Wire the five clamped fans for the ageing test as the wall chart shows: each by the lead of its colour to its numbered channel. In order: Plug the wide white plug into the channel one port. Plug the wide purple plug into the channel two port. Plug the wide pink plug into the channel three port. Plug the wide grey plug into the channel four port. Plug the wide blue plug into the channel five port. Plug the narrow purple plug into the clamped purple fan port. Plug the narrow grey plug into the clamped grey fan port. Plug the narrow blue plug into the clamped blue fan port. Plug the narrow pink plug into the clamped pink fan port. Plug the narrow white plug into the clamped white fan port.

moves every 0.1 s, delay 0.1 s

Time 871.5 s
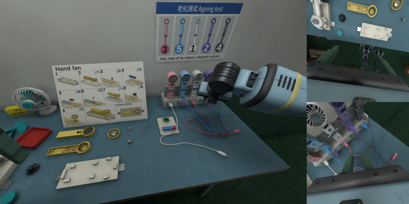C537 R569580357529579554589499454025e616544285 L420555277500600499600500510110e361524232

R542504470500528499500
R541504470500528500500
R540505470500528500500e512500488
R537513472500527499500e512501488
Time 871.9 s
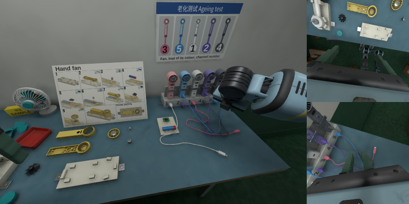C537 R586581345548579539563500423025e622545280 L420555277500600499600500510110e361524232

R531524476500525499500e510501490
R521532483500519499500e506505494
R511533491500512500500e500509499
R504529497500506500500
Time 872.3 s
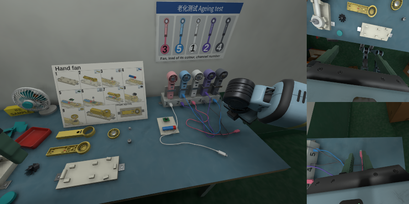C537 R598591336559578522536500407025e626545275 L420554277500600499600500510110e361524232

R501521499500503500500
R500513500500502500500
R500505500
hold
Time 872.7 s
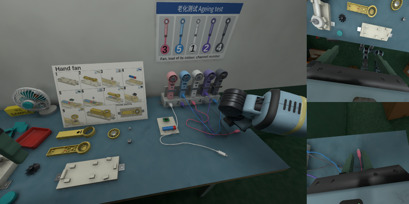C537 R598599335560578519531500405025e625550276 L420555277500600499600500510110e361524232

hold
R504506501
R508513502
R508519502
